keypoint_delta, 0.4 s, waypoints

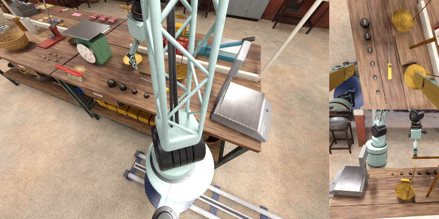R -99 440 660, -5 97 22, 67 -13 73, 176. Base. Camera 748, 0 82 57, 100 0 0

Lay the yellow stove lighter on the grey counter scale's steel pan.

R501500500495500496501499503 B565499501
